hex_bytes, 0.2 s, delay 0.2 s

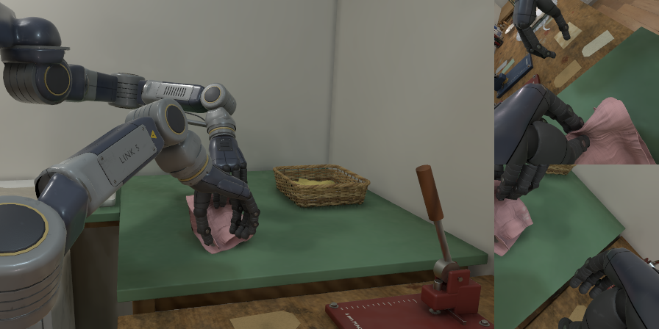R -38 285 754, 3 99 9, 80 -8 60, 40, tips 15 19 124, 21 74 125, 4 74 126, -13 75 122, -28 77 110. L -55 294 970, 0 100 -2, -20 2 98, 0, tips 18 -41 122, 22 -54 127, 8 -51 125, -13 -47 122, -28 -49 110. Base. Camera 385, 0 21 98, 100 -2 0

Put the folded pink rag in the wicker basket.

8008008008008008009498008008008008008008008008008008008008008008008007FB6BF800800800FFF800800800800800800800800800800800800800800800800800800
